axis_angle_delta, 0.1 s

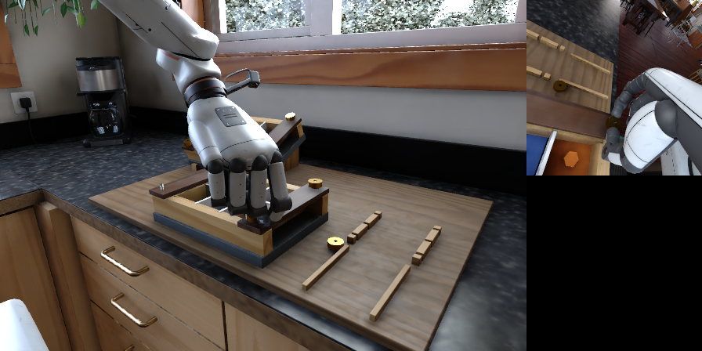R 475 -12 88, 1 0 -100, -17 -99 0, 6, tips 23 47 154, 28 87 157, 9 62 96, -14 57 86, -30 57 77. Base. Camera 147 -382 334, 65 68 -33, 71 -70 -3

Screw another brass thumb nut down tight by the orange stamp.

position: 0.1 0.1 0.0; rotation: 0.01 0.03 -1.00 24.5; gripper: 0.0; thumb: 0.4 2.1 -1.0; index: 0.2 -2.2 -1.2; middle: 0.0 0.0 -0.3; ring: 0.0 0.1 -0.3; little: 0.0 0.1 -0.2
base: 0.0 0.0 0.0
